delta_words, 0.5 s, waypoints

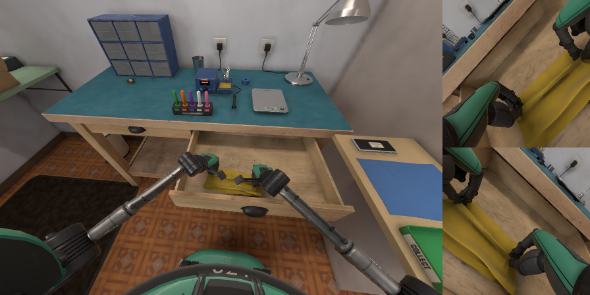R 142 582 300, 0 100 -1, 6 1 100, 0, tips 16 37 125, 23 50 126, 8 50 126, -10 43 56, -22 42 51. L -44 581 351, 0 100 0, -41 0 -91, 0, tips 18 -47 122, 24 -56 126, 6 -52 124, -10 -43 56, -22 -42 51. Base. Head 5 44. Camera 1327, -1 76 65, 100 1 0

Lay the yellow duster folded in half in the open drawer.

R right 3 down 1 away 8 tipaway 0 open 42t499481499i500525500m499524499r500498510l501497509 L left 1 away 8 tipaway 0 open 38t497526503i499484499m500479500r500502510l501502505 B500500500
